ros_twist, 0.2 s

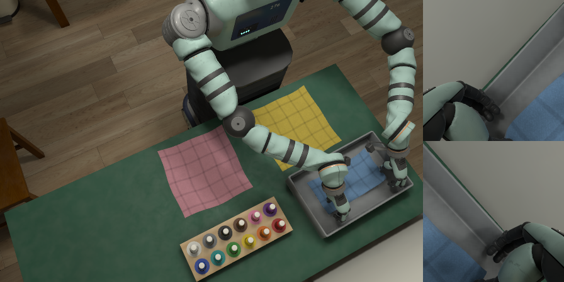R 676 -4 47, 0 0 -100, 100 4 0, 36, tips 13 15 105, 18 63 105, 3 63 105. L 668 209 48, 0 0 -100, -100 -4 0, 35, tips 12 -16 104, 18 -63 105, 3 -64 105. Base. Camera 684 -459 1152, -32 17 -93, 44 90 1

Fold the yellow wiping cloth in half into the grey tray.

right_twist: {linear: {x: 0.000, y: -0.002, z: 0.091}, angular: {x: 0.00, y: 0.00, z: 0.00}}
right_gripper: {position: 0.036}
right_thumb: {thumb_x: 0.000, thumb_y: 0.000, thumb_z: 0.000}
right_index: {index_x: 0.000, index_y: 0.000, index_z: 0.000}
right_middle: {middle_x: 0.000, middle_y: 0.000, middle_z: 0.000}
left_twist: {linear: {x: -0.002, y: -0.001, z: 0.086}, angular: {x: 0.00, y: 0.00, z: 0.00}}
left_gripper: {position: 0.035}
left_thumb: {thumb_x: 0.000, thumb_y: 0.000, thumb_z: 0.000}
left_index: {index_x: 0.000, index_y: 0.000, index_z: 0.000}
left_middle: {middle_x: 0.000, middle_y: 0.000, middle_z: 0.000}
cmd_vel: {linear: {x: 0.000, y: 0.000}, angular: {z: 0.00}}
